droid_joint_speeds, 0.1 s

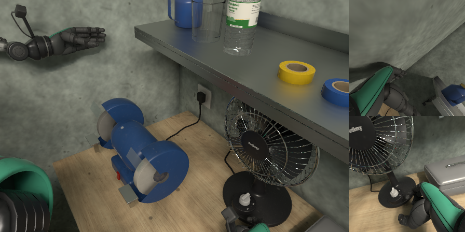R joints -48 27 58 112 74 -34 42, 298 -601 63, 71 32 -63, 41 -91 0, 28, tips 15 17 124, 16 75 125, 6 43 75, -10 40 66, -22 39 59. L joints 144 11 -139 93 158 23 75, 604 -123 426, 20 -98 -8, -98 -21 1, 96, tips 15 12 123, 21 -106 124, 4 -106 125, -13 -107 122, -28 -104 102. Torso joints 286. Camera -139 -508 697, 80 16 -58, 19 -98 0

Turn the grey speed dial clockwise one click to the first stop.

[0.01, 0.01, -0.01, -0.04, 0.03, 0.01, -0.04, 0.72, 0.000, 0.000, 0.000, 0.000, 0.000, 0.000, 0.000, 0.000, 0.000, 0.000, 0.000, 0.000, 0.000, 0.000, 0.000, 0.00, 0.00, 0.00, -0.01, 0.00, 0.00, 0.00, 0.00, 0.000, 0.000, 0.000, 0.000, 0.000, 0.000, 0.000, 0.000, 0.000, 0.000, 0.000, 0.000, 0.000, 0.000, 0.000, 0.000]
